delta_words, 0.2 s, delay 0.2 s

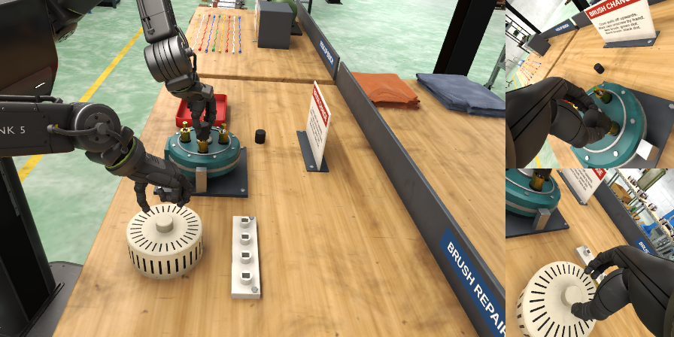R -130 436 516, 0 100 0, 91 0 41, 46, tips 12 10 104, 20 68 105, 6 69 105, -9 33 56, -18 32 50. L -84 402 750, 0 100 0, -41 0 -91, 22, tips 12 -20 104, 20 -55 105, 6 -56 106, -9 -35 47, -18 -35 43. Base. Camera 1435, 4 56 83, 100 -7 0

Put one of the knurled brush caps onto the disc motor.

R left 1t500500500i500500500m500500500r500500500l500500500 L left 1 down 2 tipaway 0 close 14t503473490i498514495m499514494r500500500l500500500 B500500500
